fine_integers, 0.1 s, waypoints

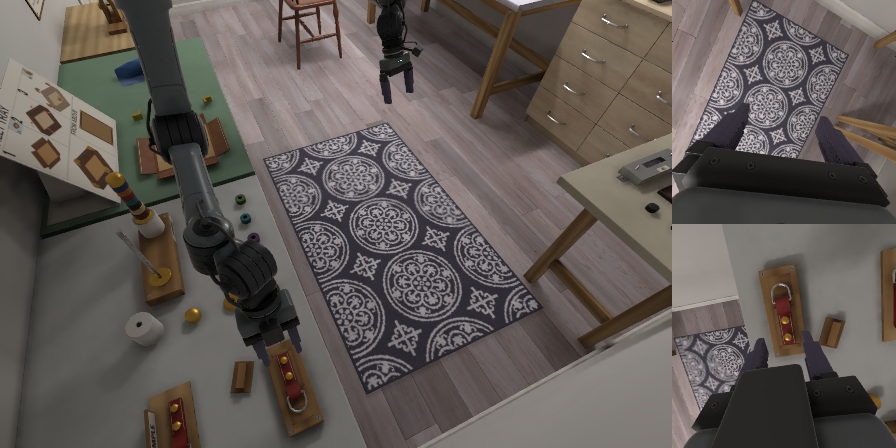R 348 -710 96, 18 -27 -94, -84 -55 0, 50. L 515 183 75, 27 -26 -93, -66 -75 2, 94. Camera 491 -874 741, -11 58 -80, 99 17 -2
34812,-71044,9624,25979,-14016,4394,5028,51461,18337,7457,27624,-10284,5156,9400

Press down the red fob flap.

36104,-72861,6624,25884,-14172,4396,4652,51442,18296,7487,27615,-10305,5151,9400
